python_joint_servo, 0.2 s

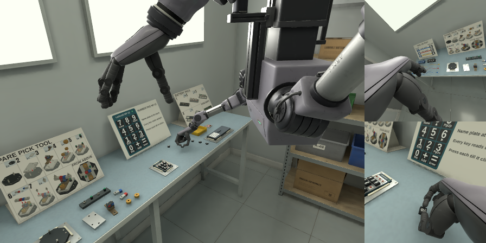R joints -25 59 89 83 -27 11, 375 -537 38, 8 46 -89, 94 -32 -8, 4, tips 15 32 109, 22 57 110, 5 45 65, -12 42 58, -28 39 53. L joints 12 142 108 -45 52 -166, 411 317 631, 0 0 -100, -100 0 0, 96, tips 15 12 123, 26 -105 124, 5 -106 125, -16 -106 122, -40 -102 103. Torso joints 609. Base. Camera 306 742 759, 5 -92 -39, -100 -4 -3
right.servo_j([-0.429, 1.034, 1.559, 1.448, -0.476, 0.190])
right.gripper.move(0.004)
right.move_thumb(0.015, 0.032, 0.109)
right.move_index(0.022, 0.057, 0.110)
right.move_middle(0.005, 0.045, 0.065)
right.move_ring(-0.012, 0.042, 0.058)
right.move_little(-0.028, 0.039, 0.053)
left.servo_j([0.216, 2.479, 1.890, -0.794, 0.901, -2.893])
left.gripper.move(0.096)
left.move_thumb(0.015, 0.012, 0.123)
left.move_index(0.026, -0.105, 0.124)
left.move_middle(0.005, -0.106, 0.125)
left.move_ring(-0.016, -0.106, 0.122)
left.move_little(-0.040, -0.102, 0.103)
torso.move(0.609)
base.move(0.000, 0.000, 0.000)

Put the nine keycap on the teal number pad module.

right.servo_j([-0.461, 0.932, 1.660, 0.908, -0.442, 0.757])
right.gripper.move(0.000)
right.move_thumb(0.016, 0.039, 0.106)
right.move_index(0.022, 0.050, 0.107)
right.move_middle(0.005, 0.044, 0.064)
right.move_ring(-0.012, 0.043, 0.056)
right.move_little(-0.028, 0.040, 0.051)
left.servo_j([0.215, 2.480, 1.890, -0.793, 0.901, -2.893])
